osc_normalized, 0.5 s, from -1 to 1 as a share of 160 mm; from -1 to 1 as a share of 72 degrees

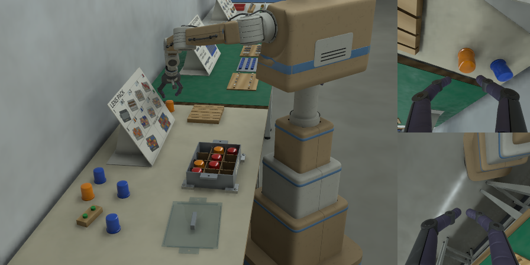R 250 -322 96, 0 1 -100, 21 98 1, 8, tips 0 -13 146, 0 12 146. L 582 345 83, 39 -9 -92, 23 97 0, 48, tips 0 32 146, 0 -32 147. Base. Camera -1269 1240 933, 77 -44 -46, -51 -86 -4

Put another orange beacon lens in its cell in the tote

[-0.002, 0.000, 0.001, 0.000, 0.000, 0.000, 0.87, 0.000, 0.000, 0.000, 0.000, 0.000, 0.000, 0.004, 0.009, -0.032, 0.000, 0.000, 0.000, 0.24, 0.000, 0.000, 0.000, 0.000, 0.000, 0.000, 0.000, 0.000, 0.000]
